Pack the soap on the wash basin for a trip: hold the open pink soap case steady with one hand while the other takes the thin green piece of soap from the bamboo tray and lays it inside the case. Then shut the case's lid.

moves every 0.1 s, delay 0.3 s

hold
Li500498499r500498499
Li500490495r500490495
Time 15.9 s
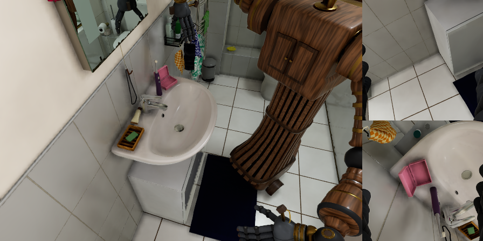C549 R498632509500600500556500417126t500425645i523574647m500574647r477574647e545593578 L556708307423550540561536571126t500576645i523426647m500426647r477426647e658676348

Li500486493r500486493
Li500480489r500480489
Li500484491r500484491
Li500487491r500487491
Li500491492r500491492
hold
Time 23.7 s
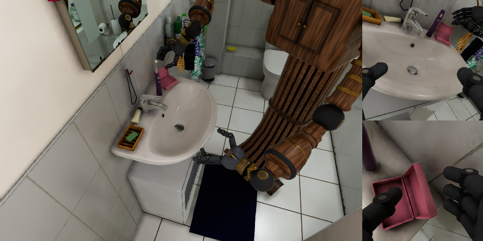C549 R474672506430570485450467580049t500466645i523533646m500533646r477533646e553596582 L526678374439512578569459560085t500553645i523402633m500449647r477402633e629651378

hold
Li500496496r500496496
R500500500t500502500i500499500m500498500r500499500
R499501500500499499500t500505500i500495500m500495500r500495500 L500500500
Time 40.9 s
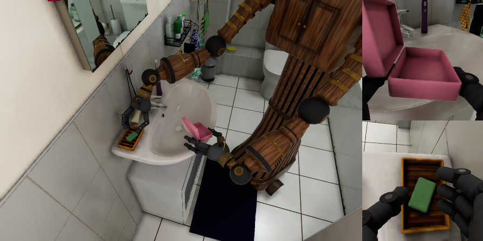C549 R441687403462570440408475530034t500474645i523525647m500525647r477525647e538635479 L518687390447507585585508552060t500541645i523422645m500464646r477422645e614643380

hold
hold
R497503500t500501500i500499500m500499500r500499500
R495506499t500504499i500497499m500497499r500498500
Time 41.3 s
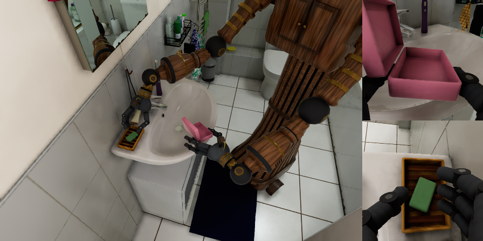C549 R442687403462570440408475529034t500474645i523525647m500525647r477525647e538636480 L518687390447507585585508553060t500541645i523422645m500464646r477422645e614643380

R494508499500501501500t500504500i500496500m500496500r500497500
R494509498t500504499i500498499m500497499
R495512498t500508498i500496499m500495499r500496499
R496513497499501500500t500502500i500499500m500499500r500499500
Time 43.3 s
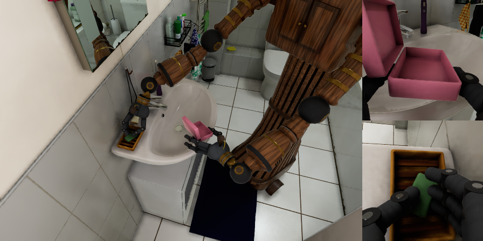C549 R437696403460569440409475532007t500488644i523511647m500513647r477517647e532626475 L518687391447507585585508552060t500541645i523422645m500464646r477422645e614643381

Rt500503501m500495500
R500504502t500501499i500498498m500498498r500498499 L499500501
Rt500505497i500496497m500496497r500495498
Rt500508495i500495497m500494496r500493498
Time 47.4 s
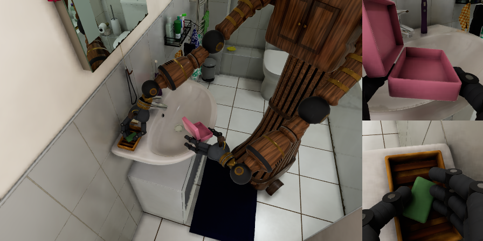C549 R437697400455576453413475543021t500477645i523516647m500516647r477519647e533624469 L518687390447507585585508552060t500541645i523422645m500464646r477422645e614643380

Ri500495500m500494500
R500500499i500494500m500494500 L500500500
Rt500502499i500499499m500499499
Rt500505499i500499499m500499499r500498500
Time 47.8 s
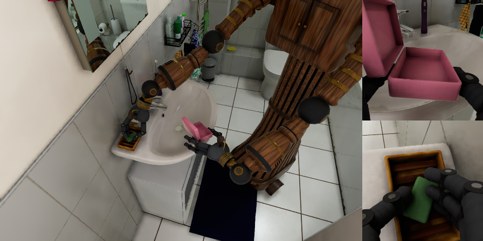C549 R437697400455576453413475543014t500478645i523510647m500510647r477521646e533624469 L518687390447507585585508552060t500541645i523422645m500464646r477422645e613643380

R500500500t500507498i500499499m500499499
Ri500499499m500499499r500497499
hold
R501500501t500502500i500499500m500499500
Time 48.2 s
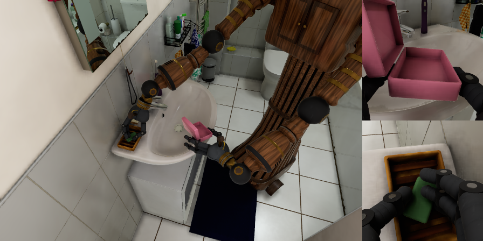C549 R437697400455576453413475543009t500478645i523506646m500505646r477521646e533624469 L518687390447507585585508552060t500541645i523422645m500464646r477422645e613643380

Rt500502500r500497500 L501499501
R501500501t500502500m500499500
R500500499i500499500r500497500
R499501498t500500501
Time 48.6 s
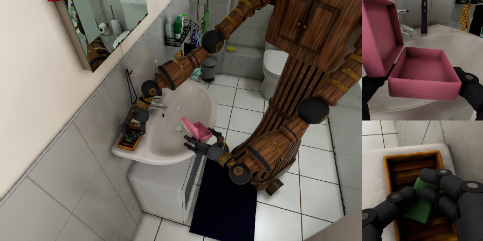C549 R437697400455576453413475543003t500484643i523505645m500504645r477520646e533624469 L518687391447507585585508552060t500541645i523422645m500464646r477422645e614643380

R500500498 L500500499
R501499500t500501500m500499500r500497499
R501499501i500499500r500497499
R500498501
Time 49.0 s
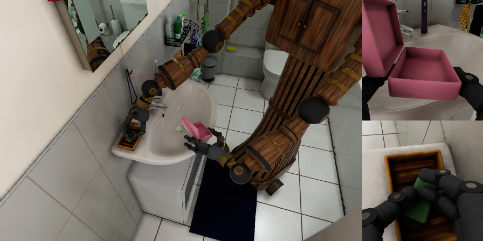C549 R437697400455576453413475543001t500485644i523505646m500504646r477519647e532623469 L518687390447507585585508552060t500541645i523422645m500464646r477422645e613643380

R500496501t500501500r500497500
R499495501
R500493501 L501499501
R501490501500499500500t500502499m500499500
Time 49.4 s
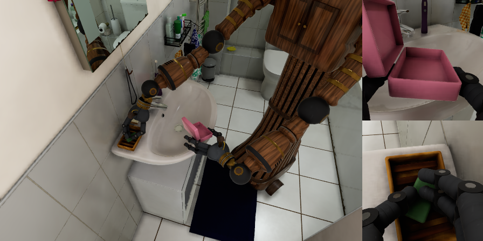C549 R437697400455576453413476543001t500484644i523504646m500503646r477519646e533624469 L518687390447507585585508552060t500541645i523422645m500464646r477422645e613643380

R503488502500498500500
R504486502501496499500
R510484502502493499500
R516480502502490500500
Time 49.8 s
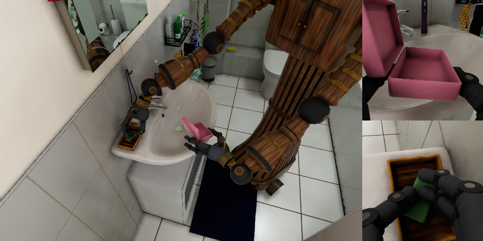C549 R437694400455576453413475543001t500484645i523504646m500503646r477518647e534626470 L518687390447507584585508553060t500541645i523422645m500464646r477422645e614643380

R525478503503485499500
R531475504504482499500i500499500
R538472505504480499500t500503499r500497499
R543469505504478499500m500499500
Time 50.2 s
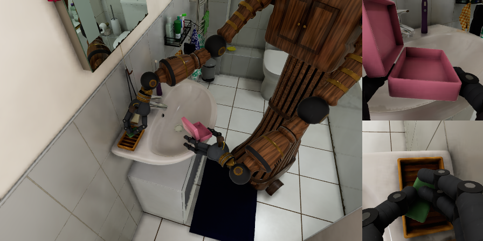C549 R441687401461578451409475533000t500484644i523504646m500502646r477518647e538632473 L517687390447507585585508552060t500541645i523422645m500464646r477422645e613643380

R546467507503479500500t500504499i500499500
R547467509501481500500i500499500r500496499
R548469513498483502500t500505499m500499500
R549470516495484504500i500499500
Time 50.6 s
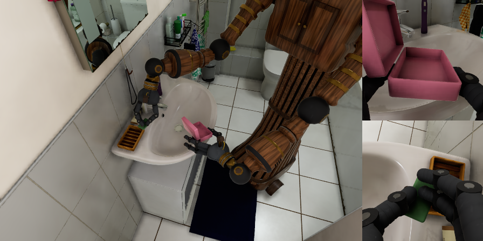C549 R458675403477581447403475504000t500484644i523503646m500502646r477518647e544640479 L518687390447507585585508552060t500541645i523422645m500464646r477422645e613643380

R552474516493485505500t500505498m500498500r500495499 L501499501
R553479514492485505500i500499500
R554488507491485505500
R553498501491485504500m500498499 L500500498
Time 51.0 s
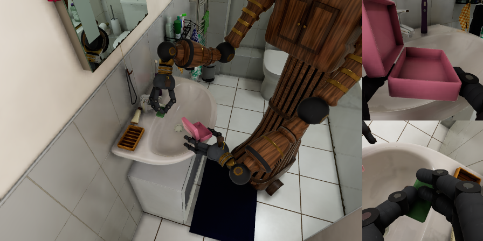C549 R479662408488579440407471480000t500485645i523502646m500501646r477518647e552648486 L518687391447507585585508552060t500541645i523422645m500464646r477422645e613643380

R546511493492487501500
R536521487493490499500
R525527485495494498500m500499500
R516528485497496498500t500502499m500501500r500496499
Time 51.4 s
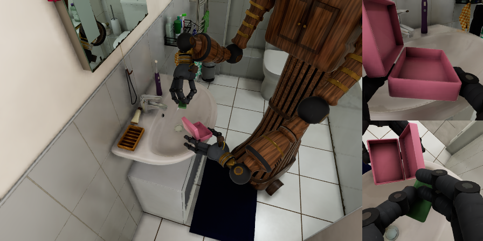C549 R502656412496571429416460465000t500485644i523501646m500501646r477518647e566656496 L518687390447507585585508552060t500541645i523422645m500464646r477422645e613643380

R511524488498497498500
R507519491 L500499501
R502515494t500503499m500499500 L499499501
R500511496 L499500501
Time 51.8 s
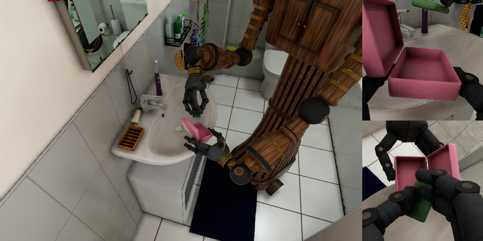C549 R514667405505565424419458459000t500485645i523501646m500501646r477518647e578660493 L518687390447507584585508553060t500541645i523422645m500464646r477422645e614643380

R500505498 L499500501
hold
hold
hold
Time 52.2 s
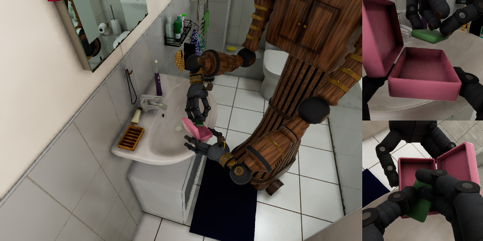C549 R516674402507564424419459458000t500484645i523501646m500501646r477518647e581660492 L518687390447507585585508552060t500541645i523422645m500464646r477422645e614643380

R502499501
R501499500
R500501498 L500500499
R499503496500499501500 L500500499
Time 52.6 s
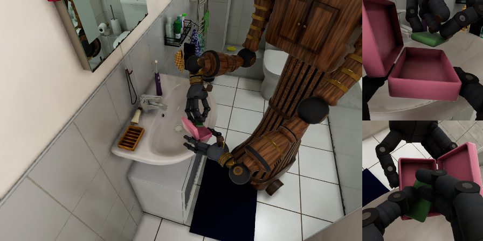C549 R516674402506565424419459458000t500484645i523501646m500501646r477518647e581660492 L517687391447507585585508552060t500541645i523422645m500464646r477422645e613643380

R499505496 Lm500531492
R499507496500499501500
R499509496500499502500
R499510496500499502500
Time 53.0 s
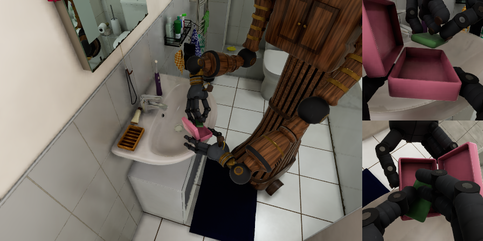C549 R516674401507564424419459458000t500484645i523501646m500501646r477518647e581660491 L518687390447507585585508552060t500541645i523422645m500464646r477422645e614643380

R500510497
R500508497
R500507497
R500504498 L500499500
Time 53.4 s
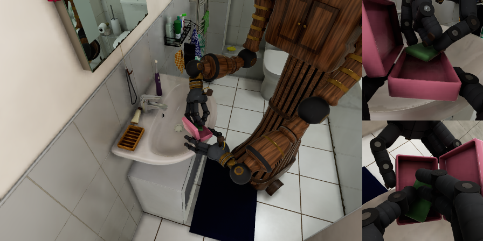C549 R515678399506565424421457456000t500484645i523501646m500501646r477518647e581659489 L518687390447507585585508552060t500541645i523422645m500463646r477422645e614643380

R501503499t500502500r500498500
R500501500t500501500r500500501
Rt500498500i500502500m500502500r500502500
Rt500497500i500503500m500503500r500503500
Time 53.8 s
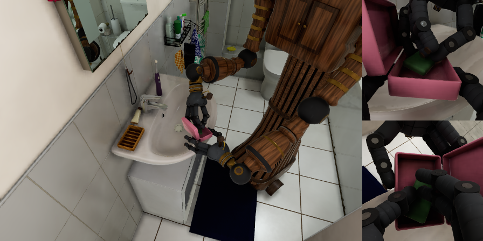C549 R515681398506565424421456456000t500484645i523501646m500501646r477518647e582659489 L518687390447507585585508552060t500541645i523422645m500463646r477422645e614643380

Rt500495500i500505500m500505500r500505499
Rt500491500i500512500m500512500r500508499
Rt500490500i500515501m500514500r500509500
Rt500489500i500513501m500514500r500510500
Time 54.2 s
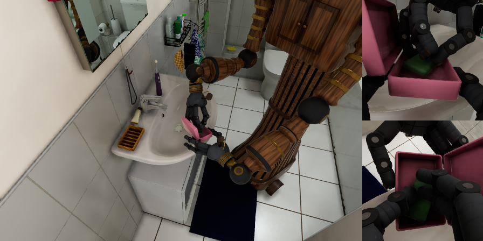C549 R515682398506565424421456456001t500483645i523502646m500502646r477519647e582659489 L518687390447507585585508552060t500541645i523422645m500463646r477422645e613643380

Rt500488501r500511501
Rt500490501i500504500r500508501
Rt500499501i500502500r500499501
R501501500t500501501
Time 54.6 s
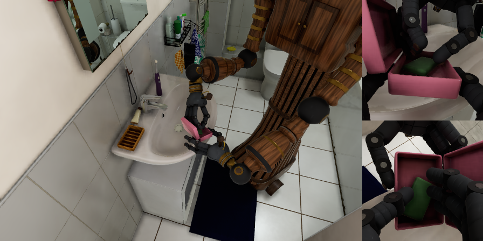C549 R515682398506565424421457456018t500479644i523516646m500514646r477523646e581659489 L518687390447507585585508552060t500541645i523422645m500463646r477422645e614643380

Rt500502501r500497501
Rr500496500 L500499501500500500500
Rr500495500
Rt500501500i500499500r500499500
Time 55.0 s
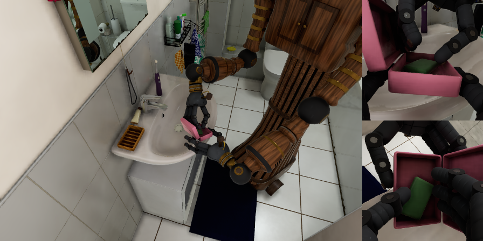C549 R515681398506565424421456456024t500477644i523519646m500519646r477525646e581659489 L518687390447507585585508552060t500541645i523422645m500464646r477422645e614643380

R501500500t500504499i500497499m500498500r500497499
R502497501t500505499m500497500 L501498501
R500492503501499500500
R500486503501498499500i500499500r500498500
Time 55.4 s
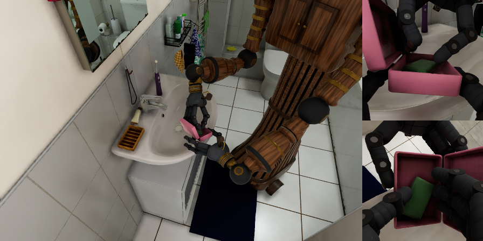C549 R515682398506565424421456456023t500478644i523519646m500519646r477523647e582659489 L518687390447508584585508553060t500541645i523422645m500464646r477422645e614643381

R500484502500497499500t500497501i500503501m500503501r500498501 L499501500
R501490501
R501496501500499500500
Rm500501500
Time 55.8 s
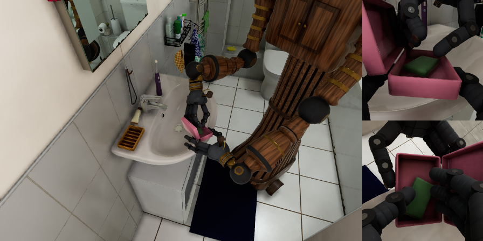C549 R515678399508565425422457455017t500482644i523517646m500517646r477521646e581659489 L518687390447507585585508552060t500541645i523422645m500464646r477422645e614643380

R501499499
hold
R500500500
hold
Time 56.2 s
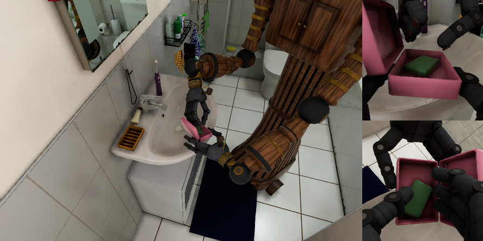C549 R515676399509565425423457453022t500480644i523520646m500520647r477520647e579659489 L518687390447507585585508552060t500541645i523422645m500464646r477422645e613643380

R502498501t500493500i500506500m500506500r500506500
R504494503499499498500t500485500i500514500m500515500r500514500
R508492506499498496500t500483500i500517500m500517500r500517500
R514496507498497493500i500513500
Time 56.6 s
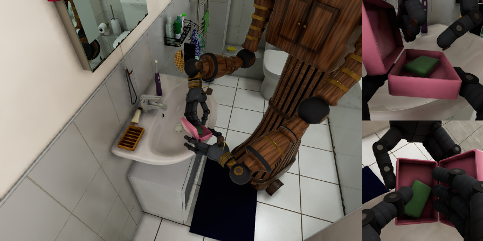C549 R515676399509565425423457453022t500479645i523520646m500519647r477520647e579659488 L518687390447507585585508552060t500541645i523422645m500464646r477422645e614643380

R520501506497495489500
R524502505496494486500
R522497502496494486500r500501500
R505481494499495490500
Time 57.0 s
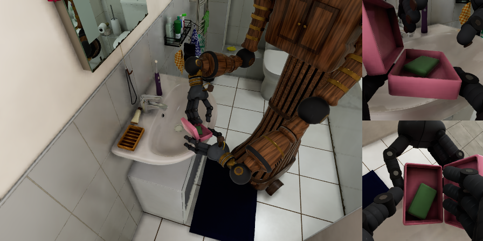C549 R519674401515563424421461452051t500465645i523534647m500534647r477534647e579659491 L518687390447507585585508552060t500541645i523422645m500464646r477422645e614643380

R484466484502496495500 L500500499
R470463479505499500500
R463469479507502500500
R463483481509503494500
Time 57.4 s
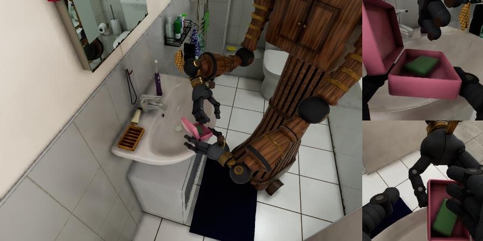C549 R526671401532556423419474447057t500462645i523537647m500537647r477537647e577659492 L518687391447507585585508552060t500541645i523422645m500464646r477422645e614643380

R467497484509502488500
R477506491509501485500
R487512498509501486500
R496515500508500489500
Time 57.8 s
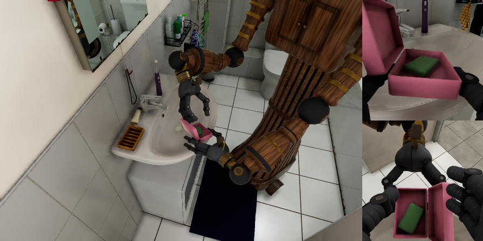C549 R512659392535561429418483445057t500462645i523537647m500537647r477537647e560650479 L517687390447507584585508552060t500541645i523422645m500464646r477422645e614643380

R503514500506499493500
R506512498503499497500
R506510498501500499500
R504505499 L500499500
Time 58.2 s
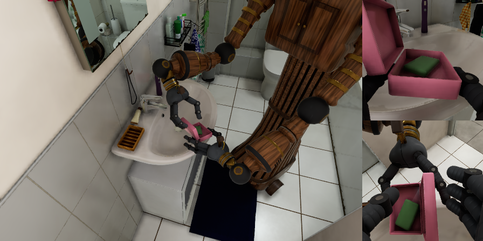C549 R505664390547562437417507445057t500462645i523537647m500537647r477537647e548641474 L517687390447507585585508552060t500541645i523422645m500464646r477422645e614643380

hold
hold
hold
hold
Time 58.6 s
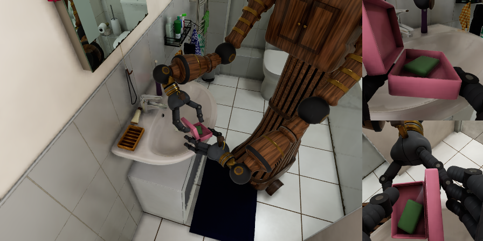C549 R507668389550562439417512445057t500462645i523537647m500537647r477537647e549641473 L518687390447507585585508552060t500541645i523422645m500464646r477422645e613643380

R504497503t500498500i500502500m500502500r500502500
R506495506t500496500i500504500m500504500r500504500 L500499501
R508494509t500494500i500505500m500505500r500505500
R511493510t500496500
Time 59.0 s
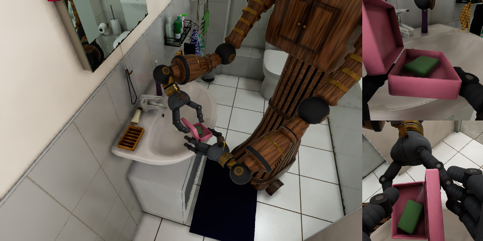C549 R508668389550562439417512445057t500462645i523537647m500537647r477537647e549641473 L518687390447507584585508553060t500541645i523422645m500464646r477422645e614643380

R514493511t500494500i500505500m500505500r500505500
R516494511t500496500
R518496512t500494500i500506500m500506500r500505500
R519498512t500496500i500503500m500503500r500503500
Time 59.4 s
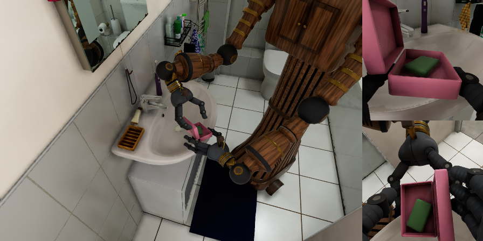C549 R510666392549562439417512445065t500458645i523540647m500541647r477541647e552644475 L517687390447507585585508552060t500541645i523422645m500464646r477422645e613643380

R520501511t500494500i500505500m500505500r500505500
R519503510i500504500
R517505508
R514507507
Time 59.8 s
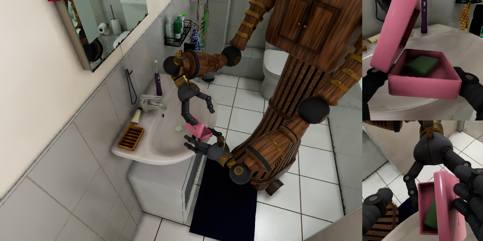C549 R517664397549562439417511445074t500453645i523545647m500546647r477546647e559649479 L518687390447507585585508552060t500541645i523422645m500464646r477422645e614643380

R512509505
R510510504
R509509504 L500499500
R506507502500500500500
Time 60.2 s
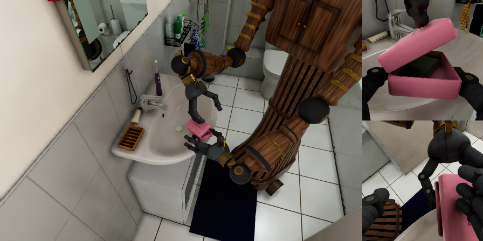C549 R525666401549562439417512445082t500449645i523550647m500549647r477550647e565654483 L518687390447507585585508552060t500541645i523422645m500464646r477422645e614643380

R504505500 L500500499
R502503499
R499497501 L500499500
R495492503499500501500
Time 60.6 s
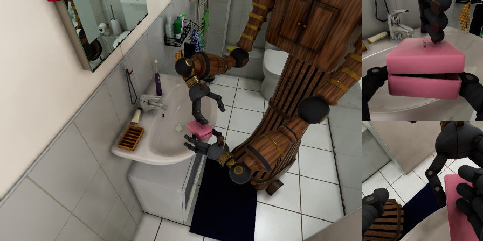C549 R529670403549562439417512445083t500449645i523550647m500549647r477550647e569655484 L518687391447507585585508552060t500541645i523422645m500464646r477422645e613643380

R486494503497501503500
R478500502495502505500
R470504502493502507500
R467507501492502508500
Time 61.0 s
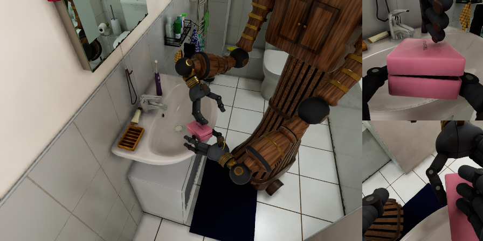C549 R528669403549562438417511445083t500449645i523550647m500549647r477550647e569655485 L518687390447507585585508552060t500541645i523422645m500464646r477422645e614643380

R472515499494502507500
R482522497496502505500
R493524496
R501521496
